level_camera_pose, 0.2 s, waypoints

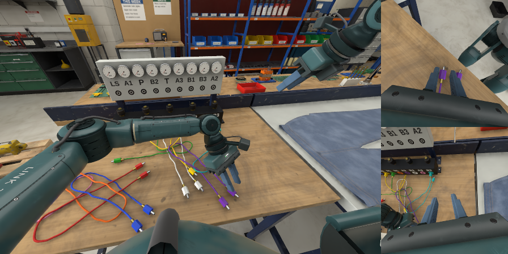R 304 154 395, -21 85 49, 92 1 39, 32. L 138 397 201, 41 79 -46, -74 0 -67, 26. Base. Camera 454, 0 63 77, 100 0 0
R576539349479585549592501539032 L534599300541579454426500433026 B500500500

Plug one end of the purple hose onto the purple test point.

L534600300541579455426501433026
